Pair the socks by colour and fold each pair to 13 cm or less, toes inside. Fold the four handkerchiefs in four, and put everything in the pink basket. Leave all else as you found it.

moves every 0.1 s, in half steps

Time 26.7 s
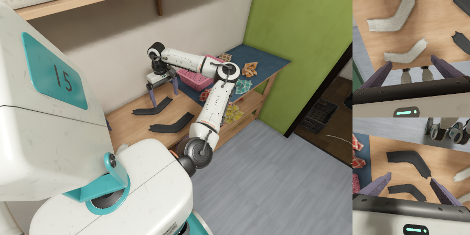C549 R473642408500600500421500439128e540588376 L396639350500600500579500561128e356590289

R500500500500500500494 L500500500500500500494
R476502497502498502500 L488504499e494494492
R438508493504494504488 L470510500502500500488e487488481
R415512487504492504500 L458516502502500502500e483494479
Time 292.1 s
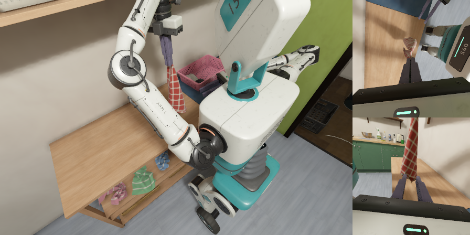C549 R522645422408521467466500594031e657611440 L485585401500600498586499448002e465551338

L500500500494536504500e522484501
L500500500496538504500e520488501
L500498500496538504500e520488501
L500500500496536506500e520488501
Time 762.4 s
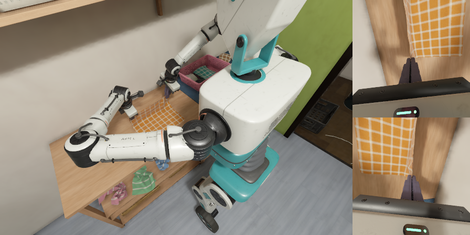C549 R470666441474593525443464574002e548564443 L420666400482593532560536429002e429590304

R530516462504500502500e504500502 L530516460504500502500
R530522462504500504500e498502498 L532524462504500502500
R530528462504500504500 L532528462504500502500
R530530462506500502500 L530530464504500504500
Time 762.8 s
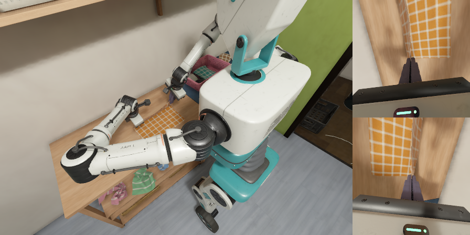C549 R477671433471592528444460573002e548563443 L427671391479591535559540430002e431592295

R528530463506500502500 L526530465504500504500e508506470
R526528467504502502500 L524528467504500502500
R524526471502502502500 L524526471504500502500
R521524473504500504500 L524526471
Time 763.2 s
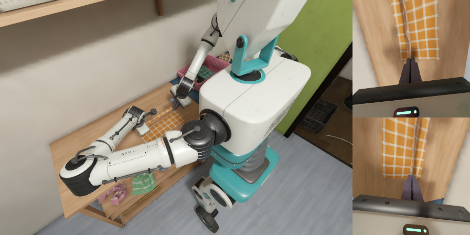C549 R482677426470590532445457572002e544565440 L433677384477590538558544431002e432594288

R521524473 L521524473504500502500
R519524475504500502500 L519524475504500502500
R517524477504500502500e484526497 L517524477504500502500
R517524479504500502500e490538507 L515524479504500502500
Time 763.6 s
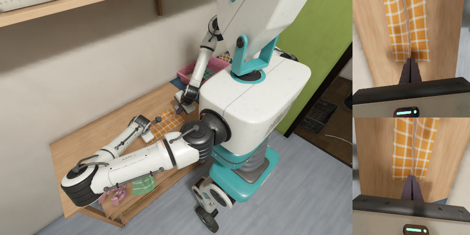C549 R487682420468588534446453570002e541569438 L437682378475588540557547433002e434597283

R517522479504500502500e490534503 L517524481504500502500
R515522481504500504500 L515522481502498504500
R511520483e490530499 L513520483502498504500
R507514490e496524504 L507512490502500502500
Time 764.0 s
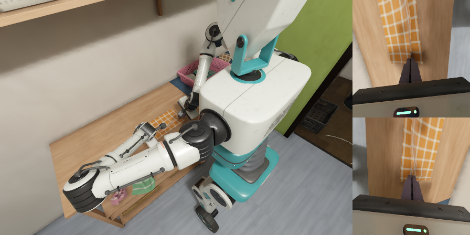C549 R490687416466587536447450569002e538576438 L441687374473587542557549434002e435599281

R502504498
hold
L500500500
hold
hold
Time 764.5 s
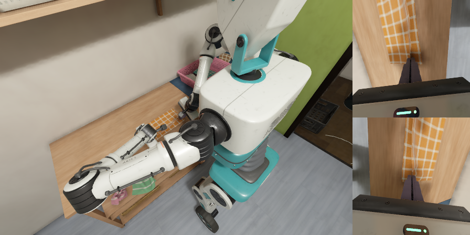C549 R490688415466587536447451569002e538577439 L441688374473586542556550434002e435599281

L502502496
R500502500502500500510 L504502492500500500510
R500502500502500500506 L504502494500500500506
hold
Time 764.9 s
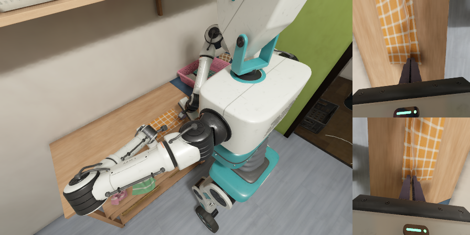C549 R490688415466587537447450569008e538577438 L442688373473587542556550434002e436599280

hold
hold
hold
R500500500500500500506 L500500500500500500506
hold
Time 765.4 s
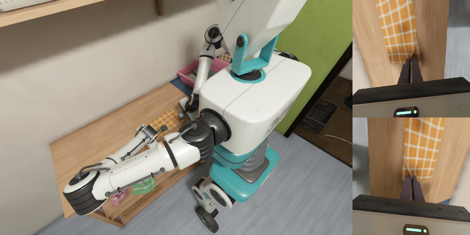C549 R490688415466586537447450569006e538577438 L442688373473587542556550434006e436599280

hold
hold
hold
hold
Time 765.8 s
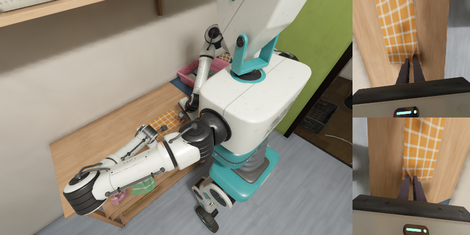C549 R490688415466586537447450569012e538577438 L442688373473587542556550434012e436599280

R500500500500500500506 L500500500500500500506
hold
L500498500
R502496496 L502496498
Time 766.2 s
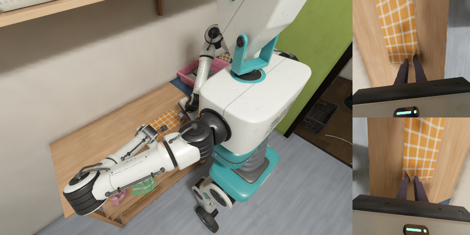C549 R490688415466586537447450569018e538577438 L442688373473587542556550434018e436599280

R506492494 L504492494
R509486490 L507484490
R509480488 L509480488
R509476490 L509478490
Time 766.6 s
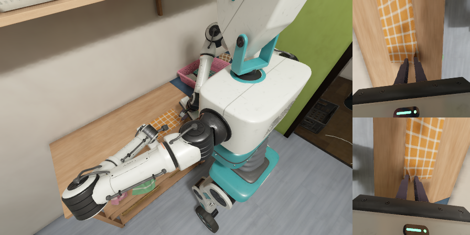C549 R492685413466586537447450569018e538575438 L443685371473587542556550434018e437598277

R506474494498502502506 L506474494500498498504
R508472504488504503500 L506468506498492492500
R513468517476504507512 L509464521497486484508
R518462531471504508500 L516460539495482480500
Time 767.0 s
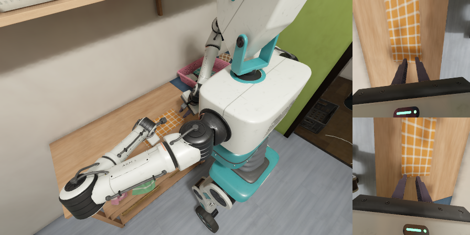C549 R494677415463589527451457576030e546571445 L445677373477589539565544438026e437596278

R524460537471506508505 L521458551495482478504
R526464537471506510500e613478560 L523466555495482478500
R524472537470506508500e613488550 L523476557495482480500
R518480533470506508500e610512546 L523486555495482484500e482486577
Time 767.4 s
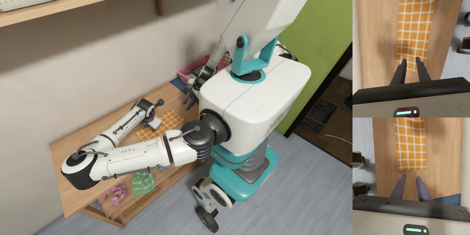C549 R499670423458590509457472586035e571566458 L450670385487593533579530447030e431594293

R514486529471506508504e604532542 L521496551497484488500
R515492525471506508500e598542533 L521500549497484490500
R513490525471506508500e595542523 L523502549497482490503
R513492525471506508500e589542515 L523502549497482490500
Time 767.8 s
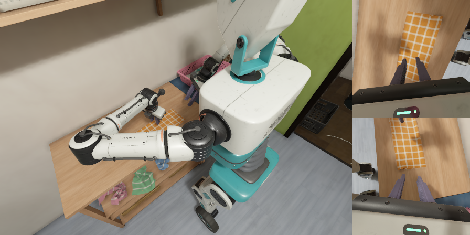C549 R503668429452587491463489592039e593574466 L455670396491595528588521457030e429592309

R513492525471506508503e582542508 L523504549497484488504
R511492525471506510500e570536504 L523504551497484488500
R511494525471506510500 L525504551497482490505
R509496523471504508500 L525506551499482490500
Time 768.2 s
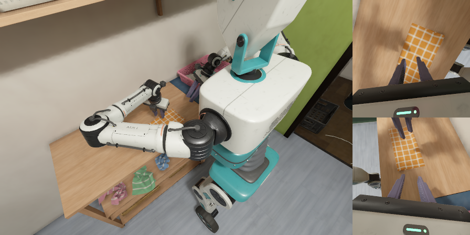C549 R505666434445579475468507594042e609582466 L461671408495597524594513469035e430593323

R507496520471504508503 L525508553499482490500
R507496518471506510500 L525508555497484490500
R507496516471506510500 L527510554497484490500
R505498516471506508500 L527514554497482490500
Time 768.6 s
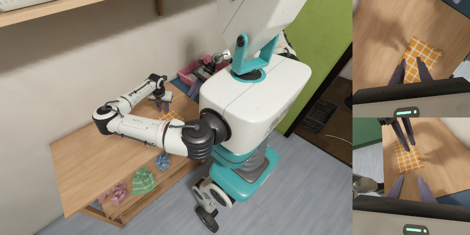C549 R507665439438568461470526592045e618592465 L467673420500598521598504481035e434596337

R503498514473504509500 L525514551499484490500
R502498508484502507500 L516510533500490494500
hold
hold
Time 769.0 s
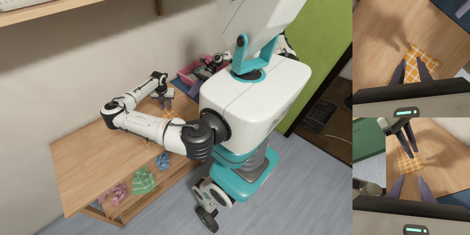C549 R507665440435561456471534589045e621597464 L470675425502598521599500488035e437598344

hold
L511518523
L522536543
L524542543e528518546
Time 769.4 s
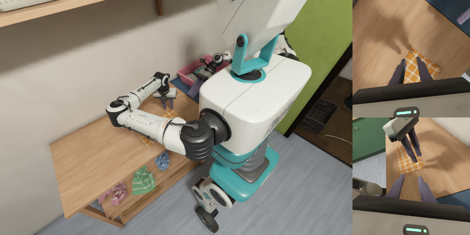C549 R507665440435561456471534590045e621597464 L473680431503598521599500488035e440600348

L516536531
L511526521
L505522512
L504520508
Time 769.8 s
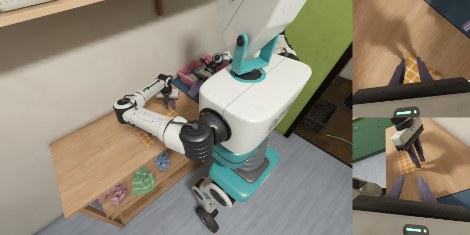C549 R507665440435562456471533590045e621597464 L475686435502598521599500488035e444603354

L502518504
L500516502
L500514500
L500512500
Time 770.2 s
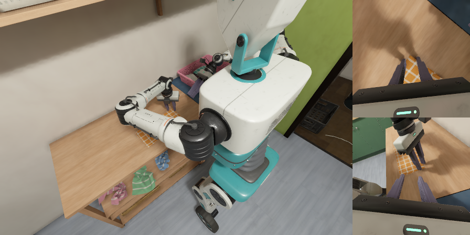C549 R507665440435562456471533590045e621597464 L475689436502598521599500488035e444606354

L500512500
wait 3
L500504500500500500494
hold
L500504500500500500493
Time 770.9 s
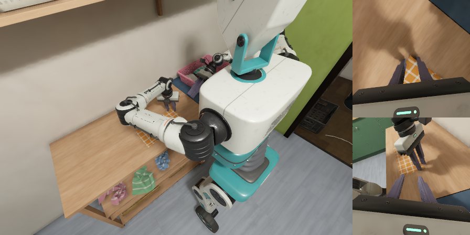C549 R507665440435562456471533590045e621597464 L475690436502598521599500488035e445606354

L500504500500500500504
hold
hold
L500504498498500500495
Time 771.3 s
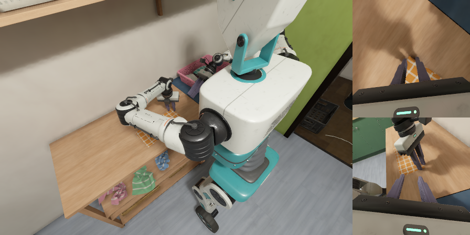C549 R507665440435562456471533590045e621597464 L475690436503598521599500487028e445606354

hold
L500504500500500500500
hold
hold
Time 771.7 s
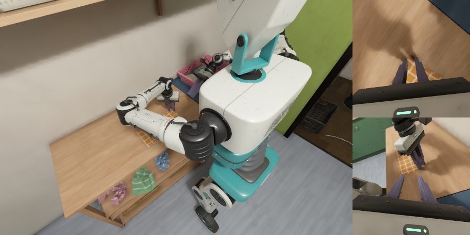C549 R507665440435562456471533590045e621597464 L475690436503598521599500487023e445606355

hold
L498504498500500500494
hold
hold
hold
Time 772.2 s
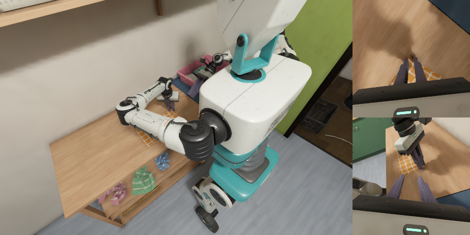C549 R507665440435562456471533590045e621597464 L475690436503598521599500487017e444606354

L500504498500500502494
hold
hold
hold
